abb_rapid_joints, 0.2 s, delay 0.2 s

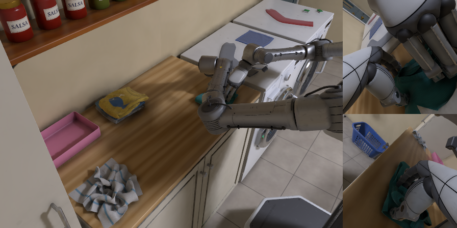R joints 39 44 -49 114 71 -57 -34, 571 -80 21, 18 9 -98, -3 100 8, 53, tips 13 16 134, 25 85 135, 7 85 135, -11 86 132. L joints 59 23 -61 84 68 -54 -28, 674 -76 21, 19 0 -98, -3 100 -1, 53, tips 13 -16 134, 25 -85 136, 7 -85 135, -11 -86 131. Torso joints 769. Base. Camera 54 969 915, 49 -56 -67, -76 -65 0
T_ROB_R: MoveAbsJ [38.7,44.1,-49.3,113.6,71.1,-57.4,-34.0], vmax, fine, tool0;
T_ROB_R: g_MoveTo 52.6;
T_ROB_R: Set_thumb [12.9,16.3,134.3];
T_ROB_R: Set_index [25.0,85.0,135.1];
T_ROB_R: Set_middle [6.7,85.1,135.2];
T_ROB_R: Set_ring [-11.3,86.0,131.5];
T_ROB_L: MoveAbsJ [58.9,22.6,-61.4,84.3,67.9,-54.2,-27.7], vmax, fine, tool0;
T_ROB_L: g_MoveTo 52.8;
T_ROB_L: Set_thumb [13.0,-16.3,134.1];
T_ROB_L: Set_index [25.1,-85.2,135.5];
T_ROB_L: Set_middle [6.8,-85.4,135.3];
T_ROB_L: Set_ring [-11.4,-85.9,131.4];
Set_torso [769.2];
Set_base [0.0,0.0,0.0];

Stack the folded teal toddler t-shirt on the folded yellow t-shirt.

T_ROB_R: MoveAbsJ [38.7,44.0,-49.5,113.2,71.0,-57.3,-34.2], vmax, fine, tool0;
T_ROB_R: g_MoveTo 54.0;
T_ROB_R: Set_thumb [13.1,16.5,134.3];
T_ROB_R: Set_index [25.0,85.6,135.1];
T_ROB_R: Set_middle [6.7,85.8,135.3];
T_ROB_R: Set_ring [-11.2,85.8,131.6];
T_ROB_L: MoveAbsJ [58.7,22.4,-61.5,83.6,68.0,-53.8,-28.2], vmax, fine, tool0;
T_ROB_L: g_MoveTo 53.8;
T_ROB_L: Set_thumb [13.0,-15.4,134.1];
T_ROB_L: Set_index [25.0,-84.6,135.6];
T_ROB_L: Set_middle [6.7,-84.7,135.2];
T_ROB_L: Set_ring [-11.3,-85.7,131.5];
Set_base [0.1,0.0,0.0];
